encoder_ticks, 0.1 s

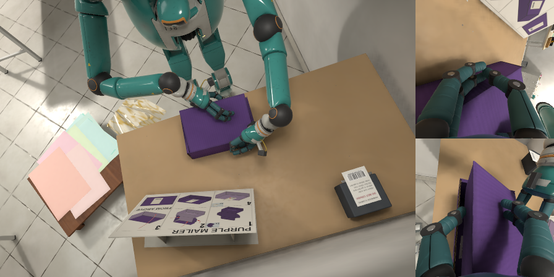R joints 48 33 -49 108 47 -54 62, 462 57 118, 36 67 -65, 90 -7 43, 63, tips 0 -42 146, 12 36 146, -12 42 146. L joints 65 17 -22 38 79 -76 96, 606 32 73, 3 -71 -70, -6 -70 71, 0, tips 0 4 145, 12 -6 146, -12 -4 146. Torso joints 483. Base. Camera 894 31 1022, -35 -8 -93, 27 95 -18
2591,2421,1491,3277,2587,1436,2755,63,0,-42,146,12,36,146,-12,42,146,2783,2245,1798,2477,2950,1188,3143,0,0,4,145,12,-6,146,-12,-4,146,483,0,0,2048

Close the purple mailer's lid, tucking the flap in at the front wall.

2595,2419,1491,3266,2597,1434,2754,41,0,-28,144,12,28,146,-12,30,146,2782,2246,1798,2482,2949,1189,3148,0,0,2,144,12,-5,145,-12,-2,145,482,0,0,2048
